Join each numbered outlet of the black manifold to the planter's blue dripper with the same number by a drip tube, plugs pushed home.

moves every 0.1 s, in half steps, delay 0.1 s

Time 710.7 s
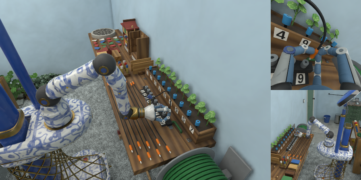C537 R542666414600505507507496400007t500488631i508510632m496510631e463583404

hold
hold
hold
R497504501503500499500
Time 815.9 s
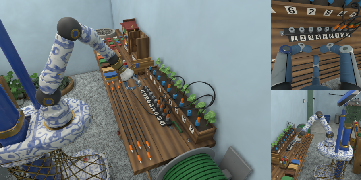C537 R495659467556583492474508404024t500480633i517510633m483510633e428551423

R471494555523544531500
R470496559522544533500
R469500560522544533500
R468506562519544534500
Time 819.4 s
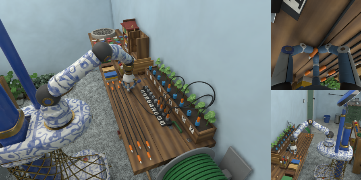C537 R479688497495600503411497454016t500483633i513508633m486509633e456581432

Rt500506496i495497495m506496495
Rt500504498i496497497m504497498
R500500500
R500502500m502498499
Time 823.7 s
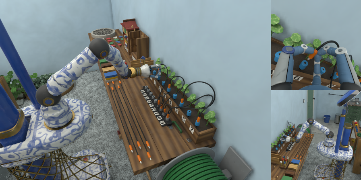C537 R537645496595505531531496405006t500487631i507508631m495508631e453577433

R502514501t500523482i475482471m522482472
R502504501t500520485i478483476m519484477
Rt500519487i481485480m517485481
hold
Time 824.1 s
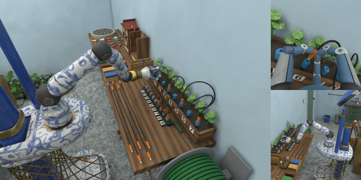C537 R537648496595504532532497405006t500487632i506508631m495508631e456581433

hold
hold
hold
R500498500
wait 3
R498502499496500498500
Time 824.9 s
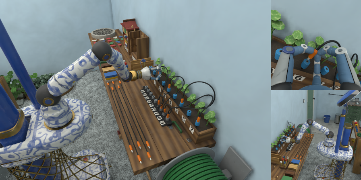C537 R537648496595504532532497405006t500486632i506508631m495508631e456581433

R496506500494500495500
R495508502492500494500
R498510499494500495500
R504510497
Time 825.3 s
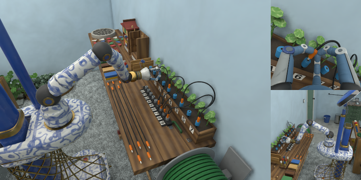C537 R536649497595502532532492406006t500486632i506508631m495508631e456582434

R505508498
R502506501
R498508499
R500510500
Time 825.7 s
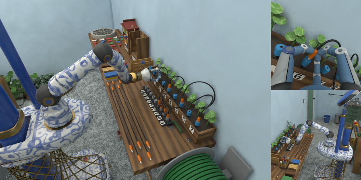C537 R537651496595502532532491406006t500487632i507508631m495508631e456583435

R500510500t500521484i478483476m519484477
Rt500523482i476482472m521482473
Rt500525479i474481468m523481469
hold
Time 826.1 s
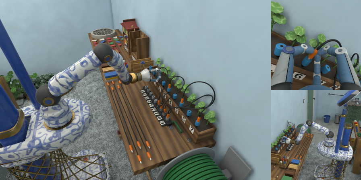C537 R537651496595502532532491406006t500487632i507508631m495508631e457584435

hold
R500512500
R500516500
R500518500
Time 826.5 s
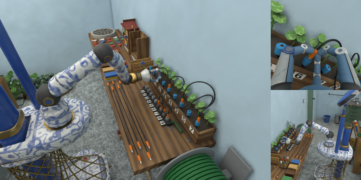C537 R537652496595502532532491406006t500487632i507508631m495508631e457584435

R498520499
R500522500497500501500
R500526500
R501528498
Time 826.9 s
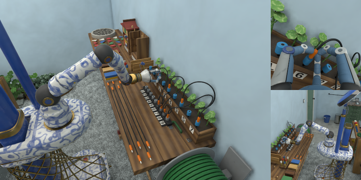C537 R537653496595501532532491406006t500487632i507508632m496508631e457585435

R501526498
hold
R501526498
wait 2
R503512499
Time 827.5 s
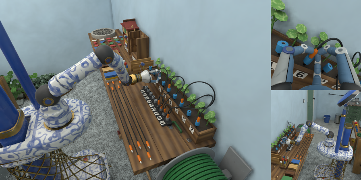C537 R537654496595501532532491406006t500487632i508508632m497508631e458587436

R503502499
R503500499
hold
hold
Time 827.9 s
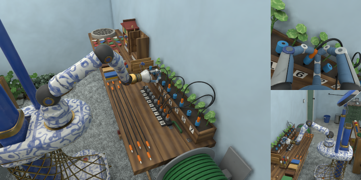C537 R537653496595502532532491406006t500487632i507508632m496508631e457585435

R503500499
R503498499
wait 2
Rt500523482i476483472m521484473
Rt500511491i488490487m509491487
R501500498t500495499i506500499m491502499
Rt500490500i514505501m485506501
R501500498t500489501i516505502m483506503
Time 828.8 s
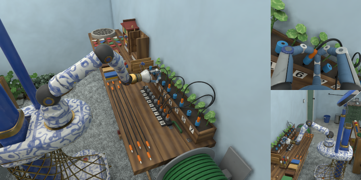C537 R537653496595502532532490406010t500484631i509508630m493508629e457585435

Rt500491501i514505502m485504503
Rt500497501i505502501m494500501
R498500499t500501500i500501500
R488498497t500502500i498499500
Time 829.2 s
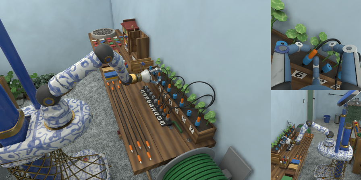C537 R537653496595502532532490406035t500474633i523513633m479513632e457585435

R475494492
R458484486
R445472480
R437444479m501500500
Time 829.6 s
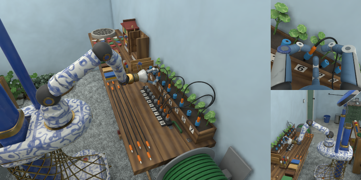C537 R530651494595502532532491406032t500476633i521512633m479512632e456582434

R435420478
R433406477499498497500
R432406476496492494500
R432426476488478483500
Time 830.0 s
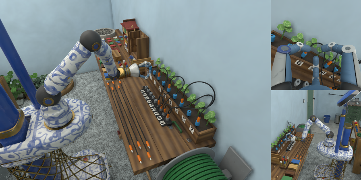C537 R516635489594501534534489406032t500476633i521512633m479512632e446566430

R432450472481464475500
R441472456478454472500
R451484436478450472500t500502500i497499500m502499500
R469496416476450475500t500502499i496498499m503498499
